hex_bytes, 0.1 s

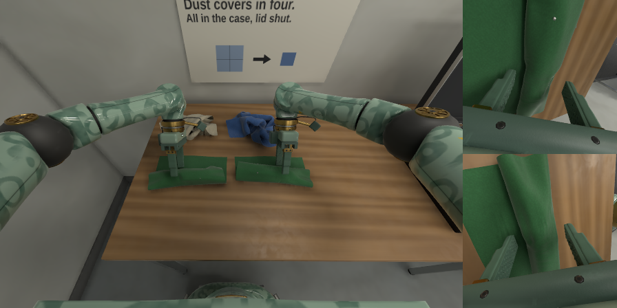R 166 473 325, 1 83 -55, 0 -55 -83, 66. L -174 471 316, 0 82 -57, 1 -57 -82, 66. Base. Head 0 52. Camera 516, 0 78 62, 100 0 0

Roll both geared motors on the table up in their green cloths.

7FF80F7F98D77F57F865D80180F7FB8BB801802672800800800800800
